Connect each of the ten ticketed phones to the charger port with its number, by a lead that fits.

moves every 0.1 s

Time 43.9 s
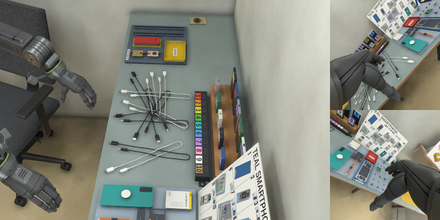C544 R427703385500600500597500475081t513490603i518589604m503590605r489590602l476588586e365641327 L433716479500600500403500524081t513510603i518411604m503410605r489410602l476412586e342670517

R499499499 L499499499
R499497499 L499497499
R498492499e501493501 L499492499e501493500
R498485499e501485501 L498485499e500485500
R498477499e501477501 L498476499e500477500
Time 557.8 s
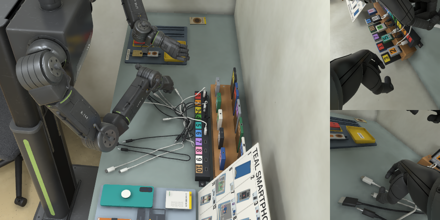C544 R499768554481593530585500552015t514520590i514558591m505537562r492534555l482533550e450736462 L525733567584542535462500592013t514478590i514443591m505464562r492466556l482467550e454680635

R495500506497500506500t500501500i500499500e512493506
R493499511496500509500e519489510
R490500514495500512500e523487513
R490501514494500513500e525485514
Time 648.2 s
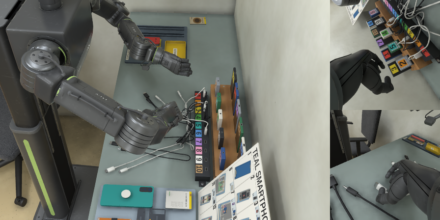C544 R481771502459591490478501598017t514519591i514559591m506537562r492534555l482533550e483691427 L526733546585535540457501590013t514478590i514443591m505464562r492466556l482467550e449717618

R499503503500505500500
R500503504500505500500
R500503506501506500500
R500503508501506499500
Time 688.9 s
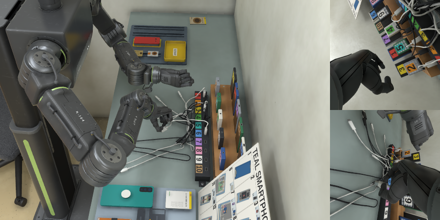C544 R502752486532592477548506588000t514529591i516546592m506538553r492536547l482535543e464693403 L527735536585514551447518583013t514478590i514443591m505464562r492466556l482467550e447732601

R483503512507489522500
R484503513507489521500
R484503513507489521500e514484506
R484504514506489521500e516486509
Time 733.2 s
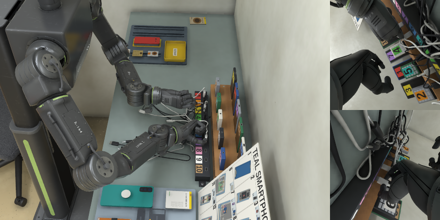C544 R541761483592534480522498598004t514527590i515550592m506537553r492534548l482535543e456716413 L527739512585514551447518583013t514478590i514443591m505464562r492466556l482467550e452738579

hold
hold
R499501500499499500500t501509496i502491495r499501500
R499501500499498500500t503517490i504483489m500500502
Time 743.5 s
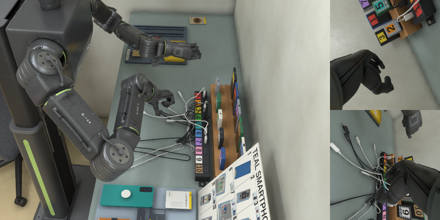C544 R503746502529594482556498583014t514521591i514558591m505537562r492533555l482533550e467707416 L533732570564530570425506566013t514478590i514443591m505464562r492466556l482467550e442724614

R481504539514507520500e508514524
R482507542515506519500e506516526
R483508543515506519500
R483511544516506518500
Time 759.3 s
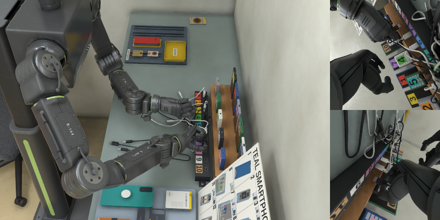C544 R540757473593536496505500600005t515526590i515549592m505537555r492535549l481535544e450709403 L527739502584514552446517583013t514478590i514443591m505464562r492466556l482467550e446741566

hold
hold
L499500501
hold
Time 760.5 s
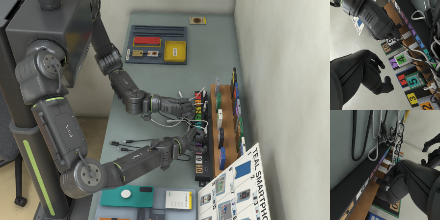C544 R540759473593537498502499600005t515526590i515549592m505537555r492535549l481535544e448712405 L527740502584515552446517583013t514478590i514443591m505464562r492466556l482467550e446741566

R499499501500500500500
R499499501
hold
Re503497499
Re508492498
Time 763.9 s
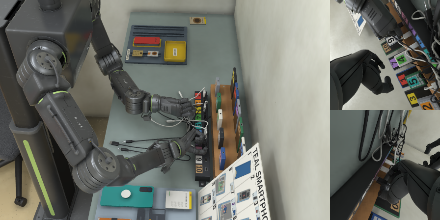C544 R540761473594534499502499600003t515528591i515550592m505537553r492536548l482535543e459702404 L527739502584514552446517583013t514478590i514443591m505464562r492466556l482467550e446742566

R499504500500505501500t505527479i507474477
R499506499500503501500
R499506499i507473476
R499507498
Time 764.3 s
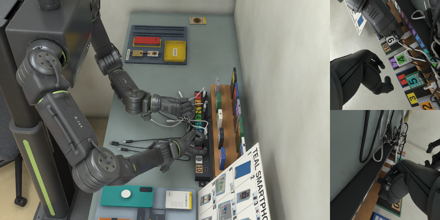C544 R540762472594534496505499600003t514529590i515550592m505537553r492536547l482535543e459702405 L527739502584514552446517583013t514478590i514443591m505464562r492466556l482467550e446742566

hold
hold
hold
hold
R499499500
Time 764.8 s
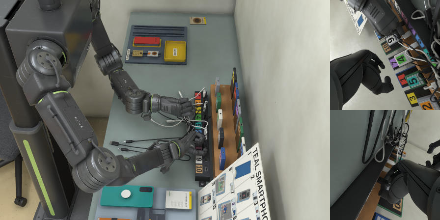C544 R540762472594534496505499600002t514530590i515551592m505537553r492536547l482535543e459703405 L527739502584515552446517583013t514478590i514443591m505464562r492466556l482467550e446742566

R499497501
R500496501
Rt504520486i506477483
Rt501508496i502491495
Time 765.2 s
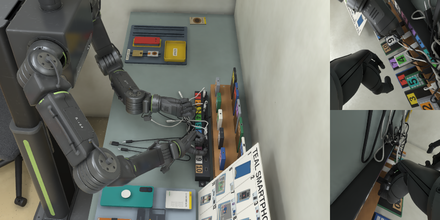C544 R540762472594535496505499600002t516529590i515550592m505537553r492536547l482535543e459702405 L527740502584515552446517583013t514478590i514443591m505464562r492466556l482467550e446742566

Rt499500500i500501500
Rt499499500i500502500
Rt498498499i499503500
Rt499498499i499502500
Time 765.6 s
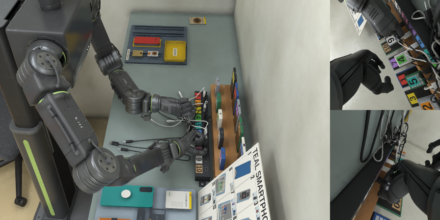C544 R540762472594534496505499600005t515528591i515553592m505537553r492536547l482535543e459702404 L527739502584514552446517583013t514478590i514443591m505464562r492466556l482467550e446742566

Rt499494500i499505500m500500501r500499501l500500501
Rt499494500i499506499m500499505r500498503l501498502
Ri500504499m500500505r500499503l501499504
Rt500498500i500502499m500500505r500499505l500499503
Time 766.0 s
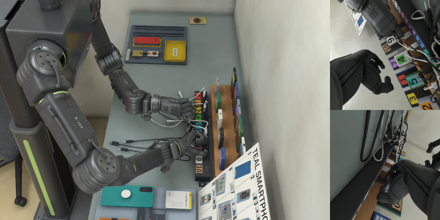C544 R540762472594534496505499600012t514522590i514557592m505537556r492535549l482534544e459702404 L527739502584514552446517583013t514478590i514443591m505464562r492466556l482467550e446742566

R498499502i500501500m500500505r500499504l500500502
R493496502r500499504l500500501
R487493502r500500502l500500501
R479488502r500500502l500500501
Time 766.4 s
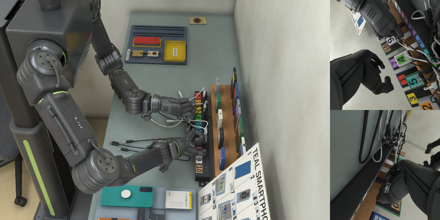C544 R539761472594535496505499600014t514521590i514558591m505537562r492534554l482533547e458702404 L527739502584515552446517583013t514478590i514443591m505464562r492466556l482467550e446742566

R474486502l500500501
R479488502l500500501
Rl501500502
hold
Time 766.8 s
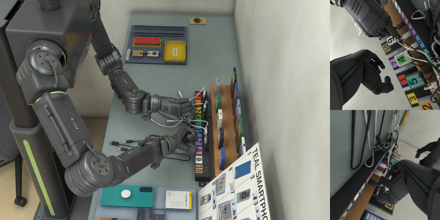C544 R532757473594535496505499600014t514521590i514558591m505537562r492534556l482533549e455699400 L527739502584514552446517583013t514478590i514443591m505464562r492466556l482467550e446742566

R499499501
hold
hold
R494496501500503503500 L500499515
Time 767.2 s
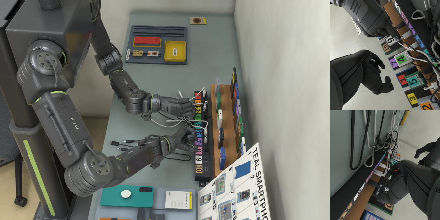C544 R532757473594535496505499600014t514521590i514558591m505537562r492534556l483533550e455699400 L527739502584515552446517583013t514478590i514443591m505464562r492466556l482467550e446742566

R489492501501506507500 L500499528
R483489502502509512500 L500499528
R479487502502511516500 L499499518
R475486502503512519500e509474494
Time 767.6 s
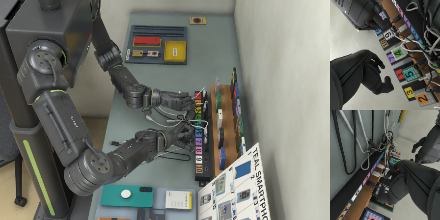C544 R528755473589544489513498599014t514521590i514558591m505537562r492534556l483533550e456695398 L527739509584515552446517583013t514478590i514443591m505464562r492466556l482467550e445741573

R473486501503512521500
R471487501504510522500
R470487502505508523500
R468487503506506523500
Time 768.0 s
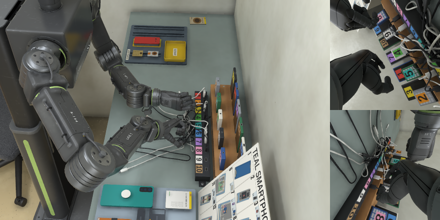C544 R518751473574565481525499597014t514521590i514558591m505537562r492534556l483533550e458687396 L527739510584514552446517583013t514478590i514443591m505464562r492466556l482467550e445741573

R468488504507505523500
R467489504507504523500
R468491505507503523500
R468494506507502524500e502477497 L500500501
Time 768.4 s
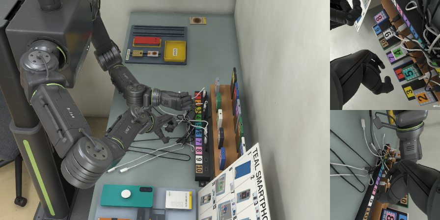C544 R507748473554583483530499595014t514521590i514558591m505537562r492534556l483533550e457680394 L527739510584514552446517583013t514478590i514443591m505464562r492466556l482467550e445741573

R468497507507501524500e503478498
R468501507507501524500e505481501
R468504508507500524500e505483500
R468509508507499524500e509485504
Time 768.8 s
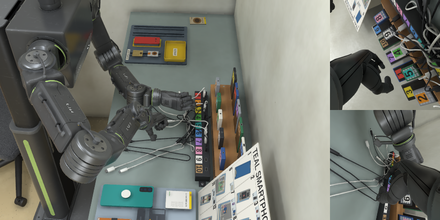C544 R497748475533594489532500595014t514521590i514558591m505537562r492534556l483533550e458673394 L527739510584514552446517583013t514478590i514443591m505464562r492466556l482467550e445741573

R469512508507498523500e509492506
R469517509507497523500e509499506
R468521511506496523500e510507507
R468524512506495523500e512513510
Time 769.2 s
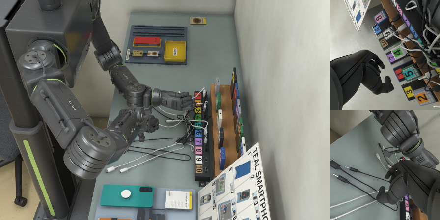C544 R485754478504600498528501596014t514521590i514558591m505537562r492534556l483533550e460672395 L527739510584514552446517583013t514478590i514443591m505464562r492466556l482467550e445741573

R468526512506495523500e513515511
R469526512507495523500e511521512
R470526512507495522500e507525510 L499499501
R472523511506496520500e504527509
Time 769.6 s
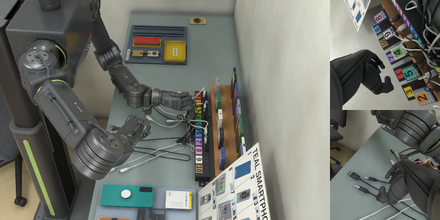C544 R474763482478598504522501597014t514521590i514558591m505537562r492534556l483533550e464678398 L527739510584515552446517583013t514478590i514443591m505464562r492466556l482467550e445741573

R476518509505496517500
R484511507
R491505504502499506500
hold
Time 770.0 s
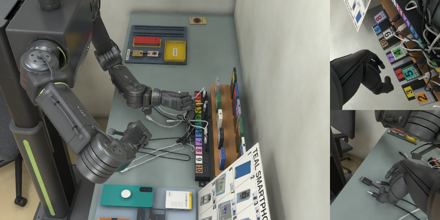C544 R468767484464593507519500598014t514521590i514558591m505537562r492534556l483533550e464685400 L527739510584515552446517583013t514478590i514443591m505464562r492466556l482467550e445741573

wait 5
R499500500
hold
R499501500
hold
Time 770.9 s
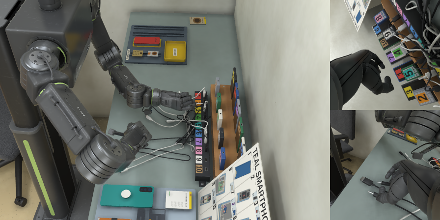C544 R467768484463593507519500598014t514521590i514558591m505537562r492534556l483533550e464685400 L527739510584515552446517583013t514478590i514443591m505464562r492466556l482467550e445741573

hold
hold
R489501502499501499500e496503498
R480503503t500503499i500497499m500500499r500500499l500500499e492507496
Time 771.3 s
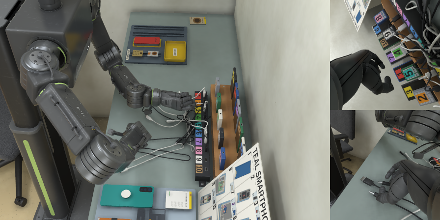C544 R466768484464593507519500598014t514521590i514558591m505537562r492534556l483533550e464685400 L527739510584515552446517583013t514478590i514443591m505464562r492466556l482467550e445741573

R474508504500502499500t500501500i500499500m500500501r499500500l500499500
R476512504500502499500t500502500i500498500m499500500r500500499
R484515503t500500501i500500501m500500501r500500501l500500501
R491515502t500501500i500498500m500500499r500501500
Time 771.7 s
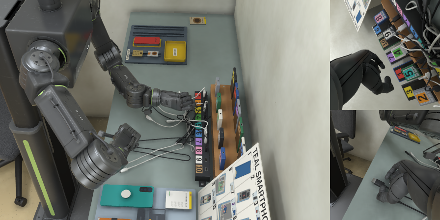C544 R459772485465593508521500598011t514523590i514556591m505536562r492534556l482533550e461689399 L527739510584514552446517583013t514478590i514443591m505464562r492466556l482467550e445741573

R496513502t500499500i500500501m500500501
R499509501e498508502
R499505501t500499500i500501500m500500501
Rr500499500
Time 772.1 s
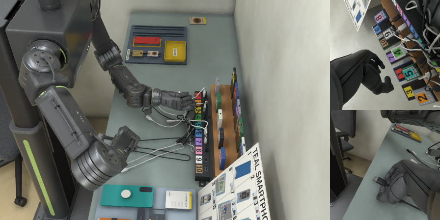C544 R459775486465593508521500598012t514522590i514556592m505536563r491534555l482533550e461691400 L527739510584515552446517583013t514478590i514443591m505464562r492466556l482467550e445741573

R499502500
Rt500502500i500497500
Rt500505500i500495500
hold
